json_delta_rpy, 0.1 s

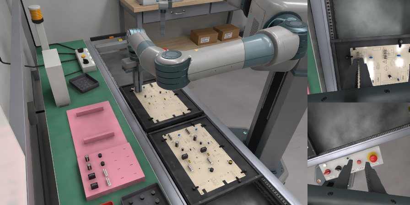R 516 -258 152, 0 0 -100, 2 -100 0, 36. L 614 100 3, 0 0 -100, -84 -54 0, 6. Base. Camera 491 1034 662, 4 -79 -62, -100 -6 1

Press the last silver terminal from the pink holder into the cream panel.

{"left": {"position": {"x": 0.2, "y": -0.3, "z": 0.9}, "grip": 0.00}}
